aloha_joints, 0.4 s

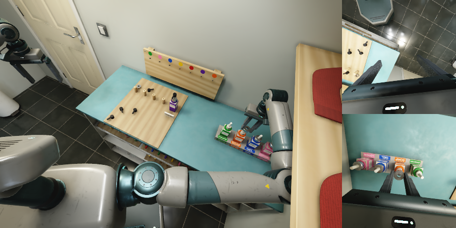R joints 83 102 -74 89 -89 99 -160, 335 -771 169, 0 0 -100, 54 84 0, 35. L joints 118 41 -103 86 -70 97 -136, 640 288 307, 0 0 -100, 0 100 0, 128. Torso joints 704. Base. Camera -26 -279 894, 56 -9 -82, -11 -99 4
[2.055, 0.723, -1.791, 1.508, -1.219, 1.699, -2.372, 1.00, 1.443, 1.778, -1.289, 1.553, -1.549, 1.727, -2.786, 0.27, 0.704, 0.000, 0.000, 0.000]

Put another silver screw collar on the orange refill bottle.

[2.055, 0.723, -1.791, 1.508, -1.219, 1.699, -2.372, 1.00, 1.438, 1.781, -1.297, 1.560, -1.546, 1.714, -2.781, 0.23, 0.704, 0.000, 0.000, 0.000]
